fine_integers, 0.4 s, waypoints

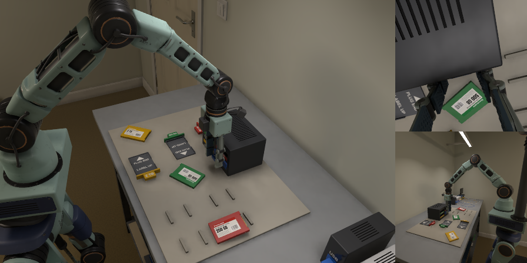R 556 77 77, 0 -1 -100, 27 -96 1, 52. Base. Camera 341 -728 846, 15 77 -62, 98 -19 1
55552,7703,7668,31058,4197,-5,5236,0,0,0

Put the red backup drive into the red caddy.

51348,1463,8021,31063,4247,106,8976,-20,25,0
